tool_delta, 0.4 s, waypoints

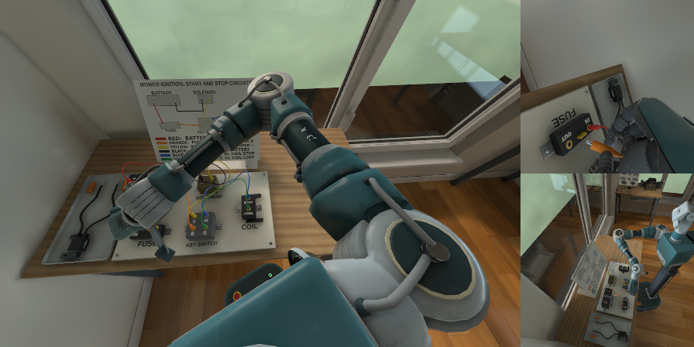R -321 487 146, -15 90 40, -89 6 -45, 0, tips 18 37 106, 19 57 108, 7 45 63, -10 43 56, -22 42 51. Base. Head -29 57. Camera 644, 0 84 54, 100 0 0

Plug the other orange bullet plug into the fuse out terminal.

R489519537500451504500t502505498i501494497m500500500r500500500l500500500 B500500500 E501500
